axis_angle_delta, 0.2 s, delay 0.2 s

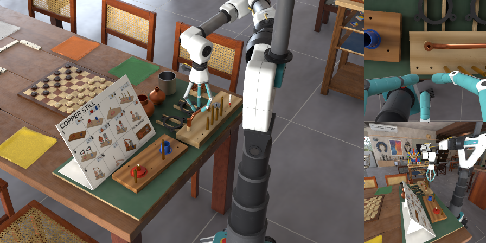R 288 -269 196, 0 -1 -100, -74 -67 0, 24, tips 0 -18 199, 16 9 200, -16 9 200. Base. Camera -121 1396 1496, 22 -75 -63, -96 -28 0

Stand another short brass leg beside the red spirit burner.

position: -2.9 -5.2 -2.4; rotation: 0.89 -0.26 -0.38 0.1; thumb: 0.0 0.1 0.0; index: 0.0 0.0 0.0; middle: 0.0 0.0 0.0
base: 0.0 0.0 0.0
